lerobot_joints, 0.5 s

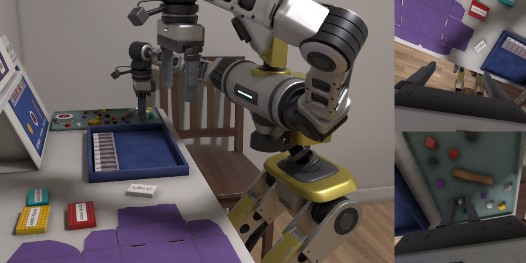R joints 131 103 -113 128 -86 109 -142, 268 -408 25, 0 0 -100, -17 -98 0, 24. L joints 145 41 -109 91 -49 108 -130, 378 205 263, 0 0 -100, 0 -100 0, 110. Torso joints 226. Base. Camera 674 960 456, -39 -86 -33, -92 40 2
{"right_j1.pos": 131.2, "right_j2.pos": 103.2, "right_j3.pos": -113.5, "right_j4.pos": 128.4, "right_j5.pos": -86.5, "right_j6.pos": 108.7, "right_j7.pos": -142.3, "right_grip.pos": 22, "left_j1.pos": 144.5, "left_j2.pos": 40.7, "left_j3.pos": -108.5, "left_j4.pos": 90.8, "left_j5.pos": -49.2, "left_j6.pos": 108.1, "left_j7.pos": -130.0, "left_grip.pos": 100, "t1.pos": 226.2, "forward.pos": 0.0, "left.pos": 0.0, "turn_left.pos": 0.0}

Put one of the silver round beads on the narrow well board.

{"right_j1.pos": 130.7, "right_j2.pos": 103.5, "right_j3.pos": -113.8, "right_j4.pos": 128.5, "right_j5.pos": -87.0, "right_j6.pos": 107.9, "right_j7.pos": -142.5, "right_grip.pos": 0, "left_j1.pos": 144.5, "left_j2.pos": 40.7, "left_j3.pos": -108.5, "left_j4.pos": 90.8, "left_j5.pos": -49.2, "left_j6.pos": 108.1, "left_j7.pos": -130.0, "left_grip.pos": 100, "t1.pos": 226.2, "forward.pos": -0.1, "left.pos": 0.0, "turn_left.pos": 0.0}
